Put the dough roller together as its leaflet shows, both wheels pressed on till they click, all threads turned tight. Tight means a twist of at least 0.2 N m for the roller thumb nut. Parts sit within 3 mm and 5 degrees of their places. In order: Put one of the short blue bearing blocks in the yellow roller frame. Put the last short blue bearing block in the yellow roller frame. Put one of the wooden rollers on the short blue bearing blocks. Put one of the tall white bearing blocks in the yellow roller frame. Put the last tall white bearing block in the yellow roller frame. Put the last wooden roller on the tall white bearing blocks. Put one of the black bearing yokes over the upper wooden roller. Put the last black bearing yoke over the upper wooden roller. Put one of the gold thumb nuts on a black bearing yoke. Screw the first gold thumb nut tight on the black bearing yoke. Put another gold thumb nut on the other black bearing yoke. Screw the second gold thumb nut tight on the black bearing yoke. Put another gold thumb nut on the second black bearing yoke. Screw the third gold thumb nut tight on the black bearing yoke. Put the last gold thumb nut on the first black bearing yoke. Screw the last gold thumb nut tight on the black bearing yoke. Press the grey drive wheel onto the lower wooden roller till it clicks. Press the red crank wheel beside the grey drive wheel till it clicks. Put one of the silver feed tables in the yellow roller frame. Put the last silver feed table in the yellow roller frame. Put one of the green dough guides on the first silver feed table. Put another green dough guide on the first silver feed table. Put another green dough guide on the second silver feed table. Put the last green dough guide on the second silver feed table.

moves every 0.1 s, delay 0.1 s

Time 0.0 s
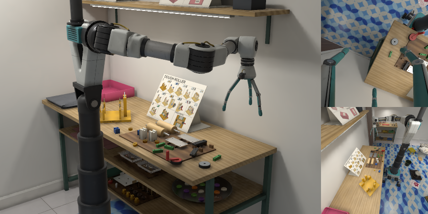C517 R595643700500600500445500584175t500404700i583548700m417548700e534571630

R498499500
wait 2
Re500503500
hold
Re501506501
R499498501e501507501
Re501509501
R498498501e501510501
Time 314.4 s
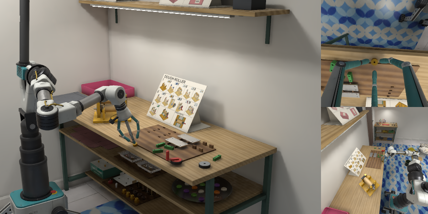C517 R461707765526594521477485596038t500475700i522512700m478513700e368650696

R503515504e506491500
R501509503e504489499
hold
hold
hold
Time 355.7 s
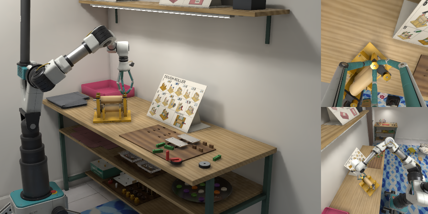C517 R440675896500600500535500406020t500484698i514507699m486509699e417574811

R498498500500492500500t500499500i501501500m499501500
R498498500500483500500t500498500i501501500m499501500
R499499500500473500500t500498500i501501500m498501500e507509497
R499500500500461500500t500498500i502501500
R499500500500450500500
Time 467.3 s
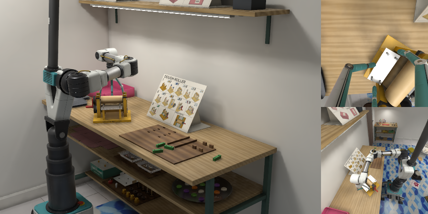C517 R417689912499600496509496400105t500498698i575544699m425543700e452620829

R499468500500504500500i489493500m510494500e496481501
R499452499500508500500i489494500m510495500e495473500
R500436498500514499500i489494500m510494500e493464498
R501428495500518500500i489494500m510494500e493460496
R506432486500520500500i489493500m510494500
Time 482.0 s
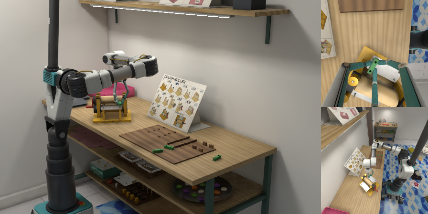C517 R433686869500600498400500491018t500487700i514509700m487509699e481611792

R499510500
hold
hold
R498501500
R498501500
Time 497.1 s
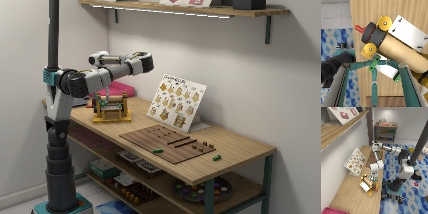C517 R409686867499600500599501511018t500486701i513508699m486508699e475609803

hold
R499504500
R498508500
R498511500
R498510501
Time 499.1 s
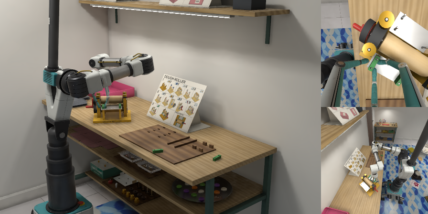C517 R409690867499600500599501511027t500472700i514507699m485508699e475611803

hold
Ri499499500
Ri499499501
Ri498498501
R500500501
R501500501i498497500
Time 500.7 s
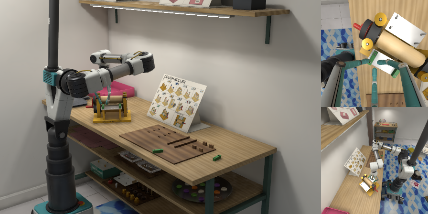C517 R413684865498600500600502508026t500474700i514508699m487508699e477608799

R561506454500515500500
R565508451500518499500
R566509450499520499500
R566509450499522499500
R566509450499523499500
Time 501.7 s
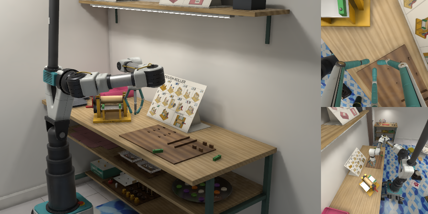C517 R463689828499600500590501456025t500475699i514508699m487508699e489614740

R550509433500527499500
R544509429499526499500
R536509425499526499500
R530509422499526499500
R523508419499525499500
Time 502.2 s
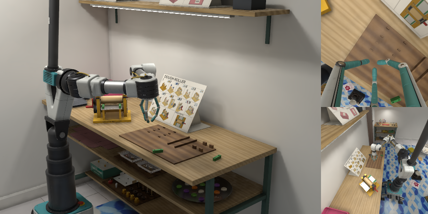C517 R483693802499600501568501427025t500475699i514508699m487508699e480621709

R519508418499524499500
R514508417499522500500
R512508416499521500500
R512508416499519500500
R511508418499518500500
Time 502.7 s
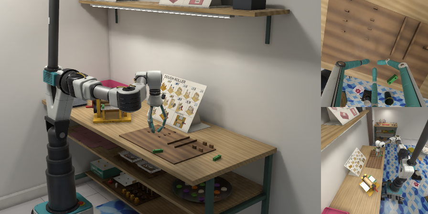C517 R491697769499600501542501409025t500475699i514508699m487508699e460627682

R509507427499515500500e447516463
R508507438499511499500e456516473
R505511458499507499500
R502515474
R500513488
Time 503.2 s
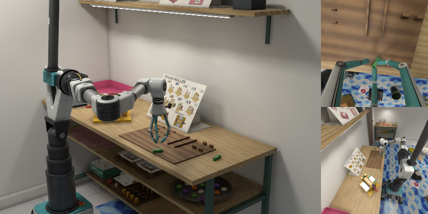C517 R495700742500600501523501403025t500475699i514508699m487508699e440632668

hold
R499503499
R499501500
hold
hold
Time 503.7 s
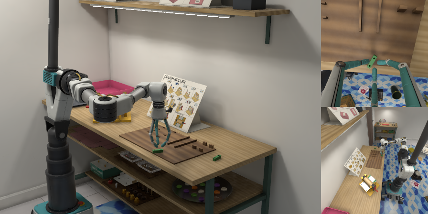C517 R496703738500600500522500402025t500475699i514508699m487508699e438632667

hold
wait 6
R498503501500502500500
R498509502500504500500
R498516502500504500500
R499520502500503500500
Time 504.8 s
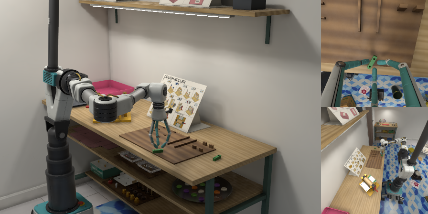C517 R496705739500600500520500402025t500475699i514508699m487508699e438632667

R498518502500502500500
R498513502
R498507502
hold
R499501501
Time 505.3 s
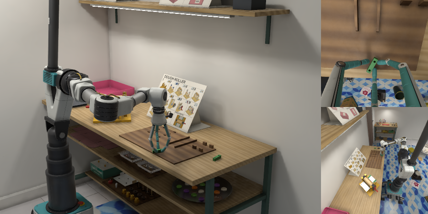C517 R496711739500600500518500402025t500475699i514508699m487508699e439631667

hold
hold
Rt500504501
Rt500503501
Rt500503501
Rt500505500
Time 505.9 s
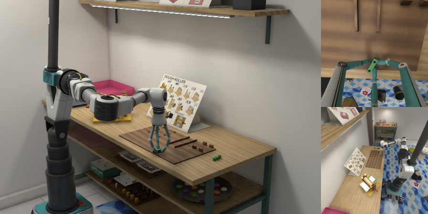C517 R496711740500600500518500402023t500478700i514508699m487508699e439631667

Rt500505500
Rt500506500
Rt500506499
Rt500507499
Rt500507498i499498500m500498500
Rt500508498i499496500m500497500
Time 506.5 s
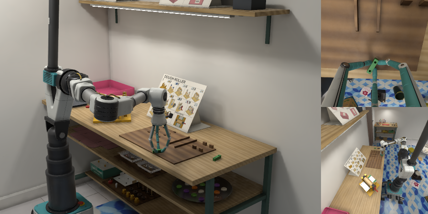C517 R496711740500600500518500402019t500485700i514509700m487509699e439631667

Rt500508498i499494500m500495501
Rt500508498i499492499m501493500
Rt500509498i498491499m501492500
Rt500510497i497491498m502492498
R498499501
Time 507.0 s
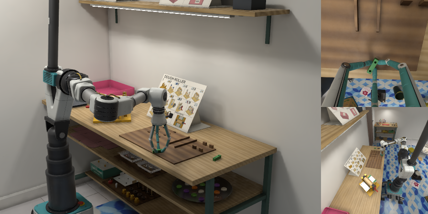C517 R496711740500600500518500402018t500486701i514508700m487508700e439631667

R498494501
R498488500
R499481500
R499477500e499505499
R499481500e499505500
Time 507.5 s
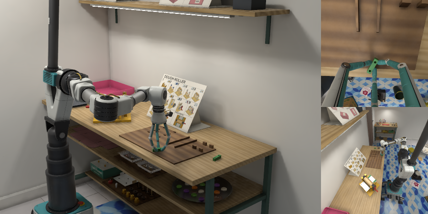C517 R496709740500600500518500402017t500486701i513508700m487508700e439631667

R499488501e500504500
hold
hold
hold
R498492502
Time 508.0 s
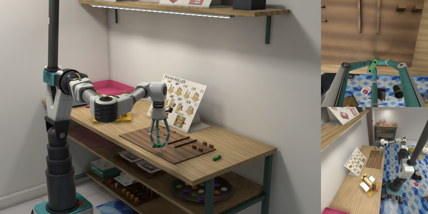C517 R496704740500600500518500402017t500485701i513508700m487508700e439632667

R498486506
R496483519500498500500
R494483536500496500500
R491484555500492500500
R488484571500490500500
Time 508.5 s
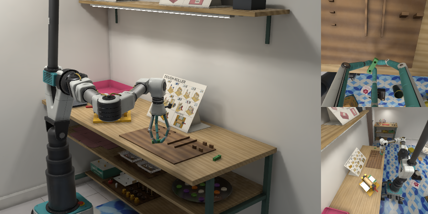C517 R495699746500600500520500402017t500485701i513508700m487508700e442632669

R486484580500487500500
R484484585500485500500
R482484586500484500500
R479483585500483500500e554481562
R474483584501482501500e548478565
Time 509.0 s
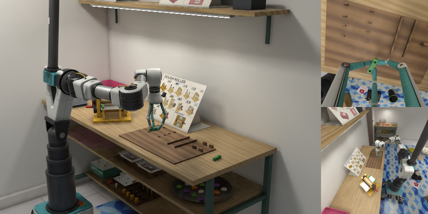C517 R490693778500600499538499407017t500485701i513508700m487508700e465626687

R470482582501480500500
R465482580501479500500
R461482579501479500500
R457482576501478500500
R452483574500478501500e521481577
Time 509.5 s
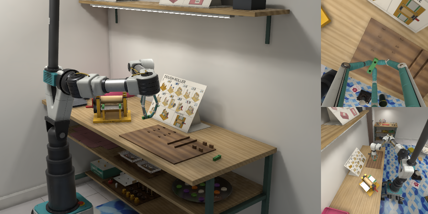C517 R478686810500600499561500421017t500485701i513508700m487508700e483617716

R449483571500477500500e514479580
R446483570500477500500
R444483569501477500500
R443483568501477501500
R444483568501478501500
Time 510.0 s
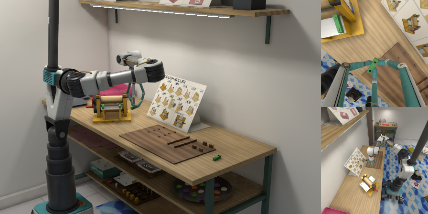C517 R458680838500600499583499444017t500485701i513507700m487508700e489609749

R444483568501478501500e485487581
R443483568501478500500e479488581
R443483568501479500500e473488579
R444482568501479500500e469490575
R444483567500480500500e463492574
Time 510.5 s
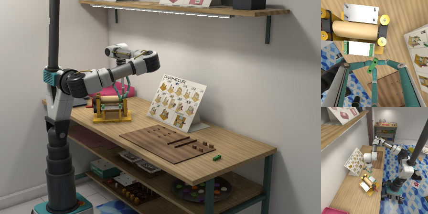C517 R437673865500600499596500471017t500485701i513507700m487508700e483603783

R444484567500481500500e458495572
R444484568501482500500e453496569
R444486567501484500500e449498565
R447491563501486500500e448499558
R457504551501488500500
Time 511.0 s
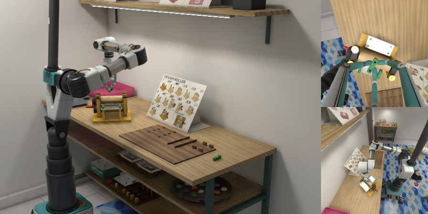C517 R416667892500600499600500495017t500485701i513507700m487508700e465600812

R468518537501491500500
R481533521501493500500
R490540510501494500500
R496539504
R498534501
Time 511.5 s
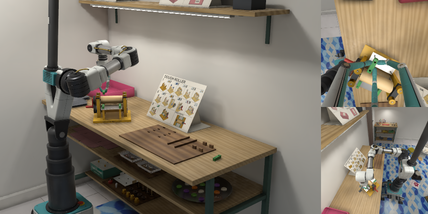C517 R406676904500600499600500507017t500485701i513507700m487508700e453605825

R499523500
hold
R499505499
hold
hold
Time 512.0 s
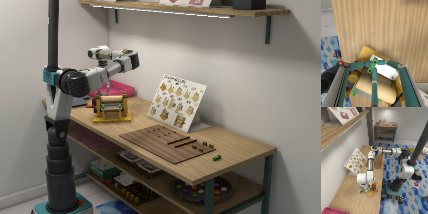C517 R406684904500600499600500508017t500485701i513507700m487508700e454610826

hold
hold
hold
hold
hold
hold
R499501499
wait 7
R498500500499499500500
R498501500498499499500
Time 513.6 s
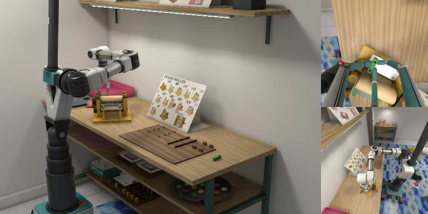C517 R406684904500600499600500508017t500485701i513507700m487508700e454610826

R497502500
hold
R499502500
R499502500
R499503500
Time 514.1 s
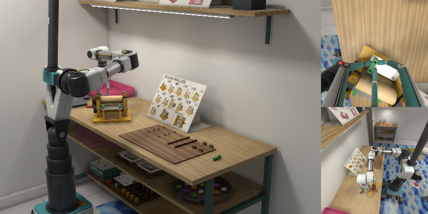C517 R405685904501600498600500509017t500485701i513507700m487508700e453610827

R499504500
hold
hold
hold
hold
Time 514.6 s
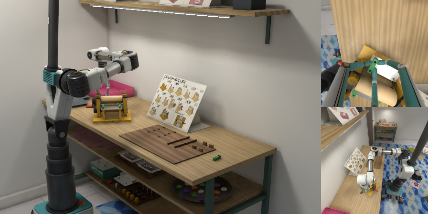C517 R405686904501600498600499509017t500485701i513507700m487508700e453611827

R499504499
R499508499
R499511499
R499510500
R499507500
hold
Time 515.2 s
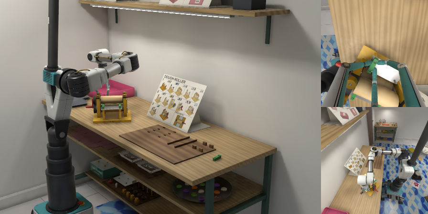C517 R405689904501600498600499509017t500485701i513507700m487508700e454612827

hold
hold
Rt500497499i501500500m499500500
Ri502501499m498500500
Rt500497499i503501499m497500499
Rt500496499i503501499
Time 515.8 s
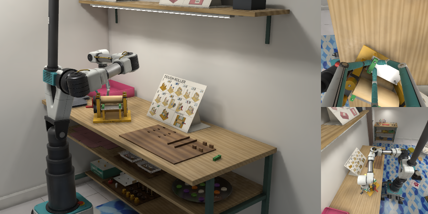C517 R406690904501600498600499509020t500482700i514508699m486508700e454613827

Rt500495500i501500500m499499499
Rt500493501i499499501m501499501
Ri498499501
Rm503499501
Rm504499501
Rm504499500
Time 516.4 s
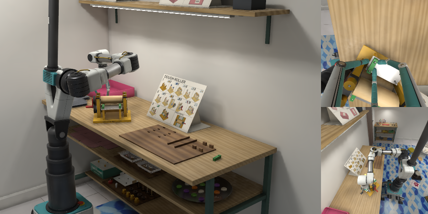C517 R405690904501600498600499509026t500475700i514508700m486508700e454613827

Rm503498499
Rm500499498
Rm496500499
Rm495499499
Rm494499499
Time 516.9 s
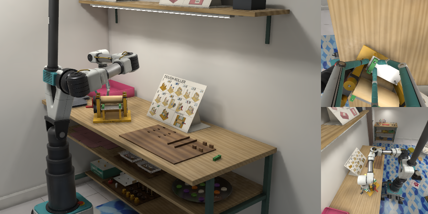C517 R406690904501600498600499509025t500475700i514508700m487508699e454613827

R500500500m496499500
R501500500m499499501
R501499500m503498501
R501496500m504499501
R500486499m503501500
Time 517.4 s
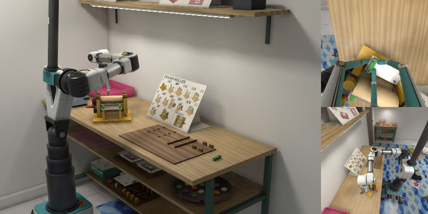C517 R406690904501600498600499509026t500475700i514508700m485506700e454613827

R501474498e500485497
R505457493500502500500t500501500e504476491
R513446485500503500500e510471484
R526449469500505500500t500501499e525473469
R540461453500505500500e539479454
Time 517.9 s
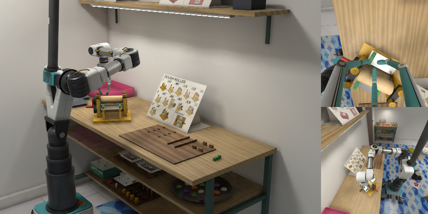C517 R409676901501600498600500507024t500475700i514508700m487508700e455607825

R553480438500506500500e552488437
R562497428500508500500
R566507423499509500500
R567513420499509500500
R567515420499510500500
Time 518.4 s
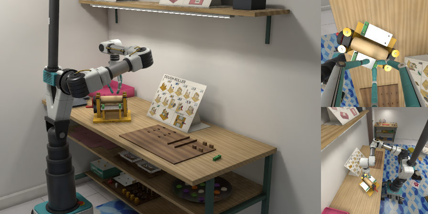C517 R431671876500600499600500497024t500476699i514508700m487508700e474602801

R567516420499510500500
R567515421499511500500e527517403
R567515421499511500500e518516402
R567515421499511500500e510518401
R566515421499512500500e502520403
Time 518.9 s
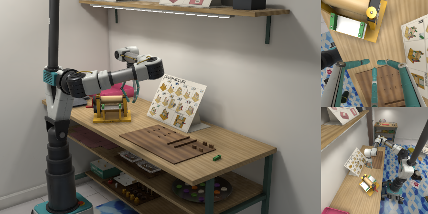C517 R458677845500600499599500483024t500476699i514508700m487508700e488608763

R567516421499512500500e494520407
R567515421499512499500
R567515421499512499500
R567515421499512499500
R567515421500512499500
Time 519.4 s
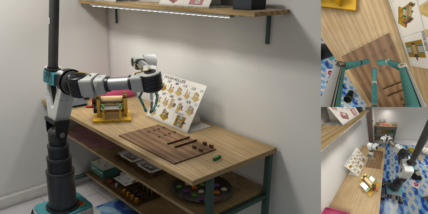C517 R485683814499600499594501467024t500476699i514508700m487508700e486616726

R567515421500512499500
R567515420500512499500e471513443
R568515420499511499500e472510452
R568515421499511499500
R567515421499511499500
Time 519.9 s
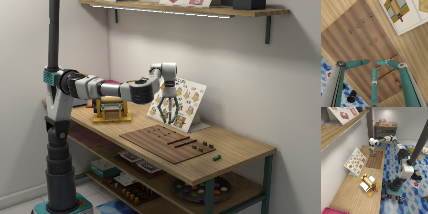C517 R513689783499600500588501453024t500476699i514508700m487508700e476622701

R567515420499511499500
R567515420500510499500
R568514420500509499500
R568514420500509499500
R567514420499508498500e507500508
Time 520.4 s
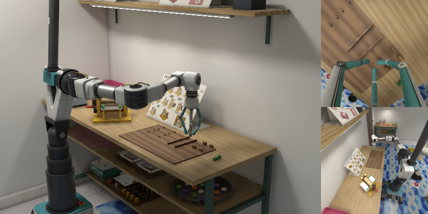C517 R540695752498600501581502441024t500476699i514508700m487508700e470626693

R566514422499508498500
R561513429499506498500
R552512438499505498500
R536514457
R520516475
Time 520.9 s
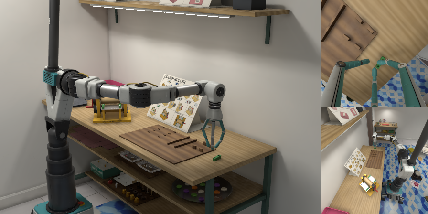C517 R565701723499600501575501434024t500476699i514508700m487508700e474626699

R509512489499501499500
R503508497
hold
hold
hold
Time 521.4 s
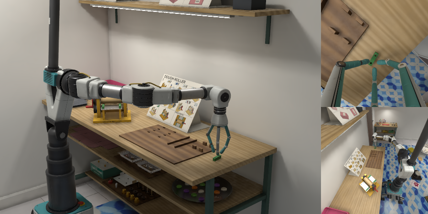C517 R569706719499600500574501433024t500476699i514508700m487508700e477627703

hold
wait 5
R497498501
hold
hold
hold
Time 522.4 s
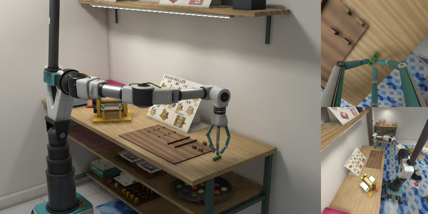C517 R569706719499600500574500433024t500476699i514508700m487508700e477627703

R497503501
R496508501
R496516501500500499500
R496520501
R496518501
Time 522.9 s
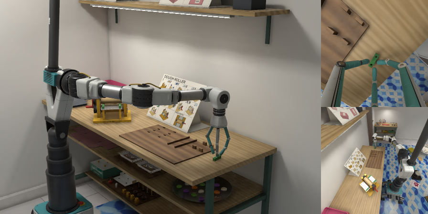C517 R568709719500600500574500433024t500476699i514508700m487508700e477628703

R496513502
R496507502
hold
hold
hold
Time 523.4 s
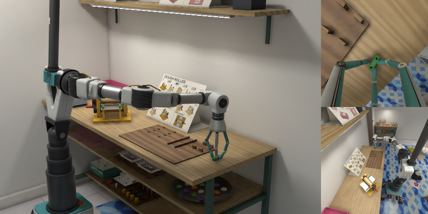C517 R568713720500600500574500433024t500476699i514508700m487508700e476629702

hold
Rt500503501
hold
Rt500504501
Rt500505500
Rt500506500
Rt500506500
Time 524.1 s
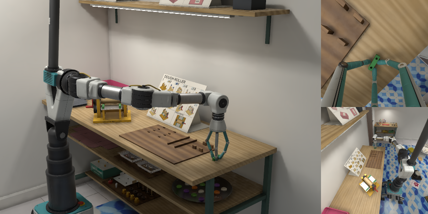C517 R568713720500600500574500433021t500480700i514508700m487508700e476629702

Rt500506499
Rt500508498
Rt500509497i499498499m500498499
Rt500509497i499497498m500496499
Rt500509497i499495498m500494499
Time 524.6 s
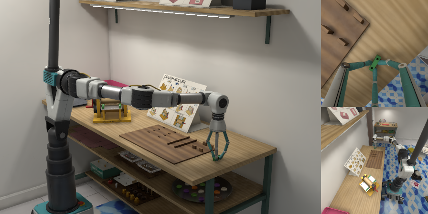C517 R568713720500600500574500433019t500486700i514510700m487510700e476629702

Ri499493498m500492499
Ri499491499m501491499
hold
R498498500
R498493500
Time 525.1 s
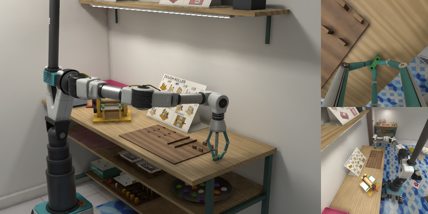C517 R568713720500600500574500433018t500486700i513508699m486508700e476629702

R498487500
R498480501
R498477501
R498481501
hold
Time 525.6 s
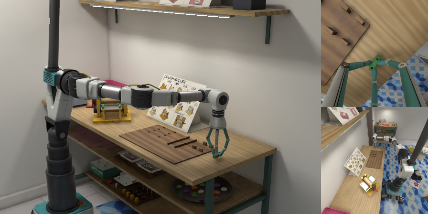C517 R568709720500600500574500433018t500486700i513508699m486508700e476628701

hold
R498497500
hold
hold
R497492502
R494486505500499500500
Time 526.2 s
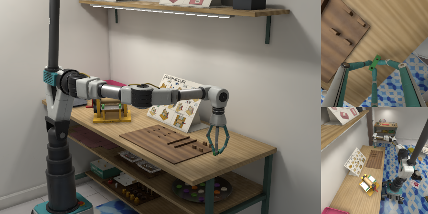C517 R568706720500600500574500433018t500486700i513508699m486508700e476628701

R486482516500495500500e498494496
R476483529500490500500e492494489
R463483547500483500500
R453483560500477500500
R447482569500471501500
